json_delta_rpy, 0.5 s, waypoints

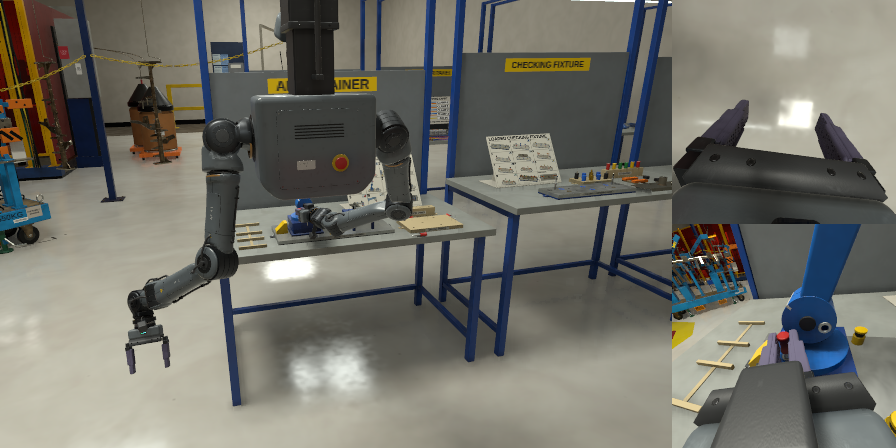R 647 -80 886, 96 26 -10, 26 -96 4, 16. L 73 530 595, -42 -4 -91, 9 99 -8, 94. Base. Camera -1269 287 1456, 92 -25 -31, -27 -96 -2

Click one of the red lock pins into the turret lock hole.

{"right": {"position": {"x": -5.1, "y": -0.6, "z": -25.3}, "rotation": {"roll": -1.1, "pitch": 1.5, "yaw": 0.0}, "grip": 0.00}, "left": {"position": {"x": -1.3, "y": 0.7, "z": -0.3}}, "base": {"forward": 0.0, "left": -0.1, "turn_left": 0.0}}
